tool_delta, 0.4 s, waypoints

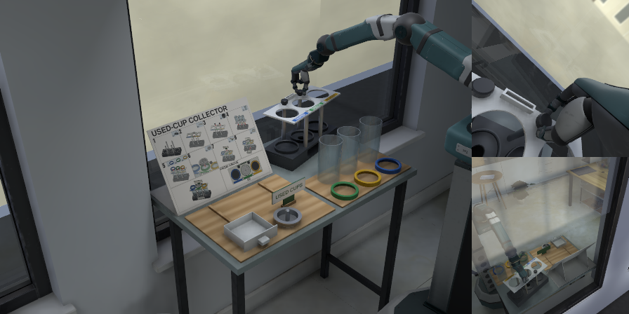R 229 852 1996, 0 100 0, -63 0 77, 11, tips 13 27 125, 18 62 125, 7 44 69. Base. Camera 1077, -1 50 87, 100 3 0

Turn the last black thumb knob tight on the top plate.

R500499499500500500507t502496500i498506500m500500499
